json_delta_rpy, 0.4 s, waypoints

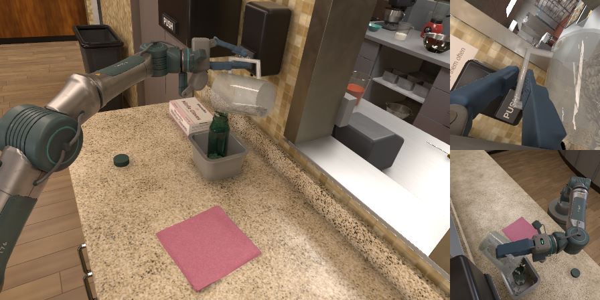R 786 338 378, 93 -36 2, -7 -23 -97, 13. Camera 304 -372 668, 44 69 -57, 87 -48 9

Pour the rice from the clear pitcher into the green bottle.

{"arm": {"position": {"x": -32.5, "y": -16.0, "z": 5.5}, "rotation": {"roll": 5.3, "pitch": -13.2, "yaw": 3.6}, "grip": 0.00}}
